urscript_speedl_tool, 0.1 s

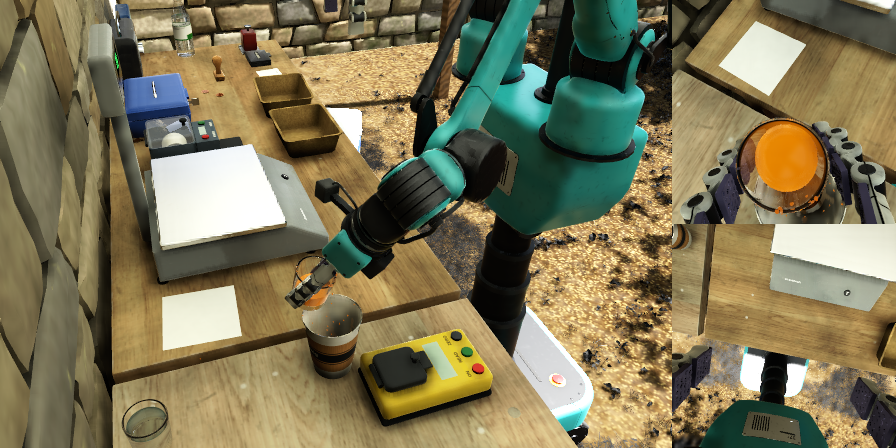R 10 279 938, 0 100 0, -31 0 95, 116. L -39 558 610, -50 81 30, 52 0 86, 56. Camera 717, 0 59 81, 100 0 0

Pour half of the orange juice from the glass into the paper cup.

speedl(in_tool([0.000, 0.000, 0.000, 0.00, 0.00, 0.00]), a=5) # right
rq_move(0) # right
speedl(in_tool([0.023, -0.143, 0.012, 0.19, -0.27, -0.40]), a=5) # left
rq_move(150) # left
